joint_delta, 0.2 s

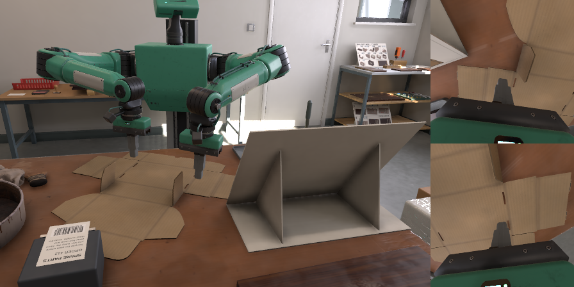R joints 98 17 -100 86 -83 83 -102, 619 -15 842, 1 -1 -100, -18 -98 1, 0. L joints 104 28 -116 68 112 -76 24, 737 218 843, -1 -6 -100, -17 -98 6, 0. Torso joints 485. Base. Camera 1516 339 1246, -93 -9 -37, -11 99 2

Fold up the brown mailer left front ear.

R506498490579498482579500 L538568473627463510554501 T501 B500500500
